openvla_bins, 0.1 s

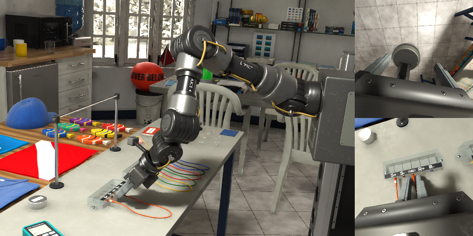R -159 215 1228, -63 66 40, 34 -22 91, 14. L 493 41 905, -7 96 26, -98 -12 18, 110. Camera 565, 7 -96 -26

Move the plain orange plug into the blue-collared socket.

128 129 128 128 128 128 32 128 128 128 128 128 128 255
